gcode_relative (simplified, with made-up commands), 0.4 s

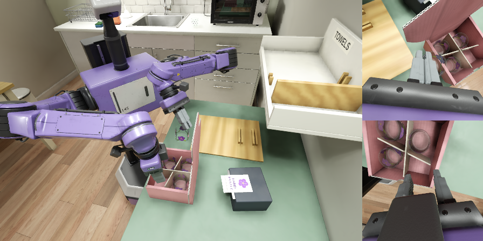R 526 -103 910, 1 12 -99, 91 -40 -4, 42. L 438 72 941, 64 7 -77, 7 -100 -3, 5. Base. Camera 838 -204 1418, -62 39 -68, 58 82 -6

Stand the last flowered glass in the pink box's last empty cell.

T1 G91 G1 X29.1 Y-20.4 Z13.1 A4.9 B-2.7 C15.1 S94.0
T2 G91 G1 X27.3 Y-59.0 Z-3.0 A-0.1 B-2.5 C15.6 S0.0
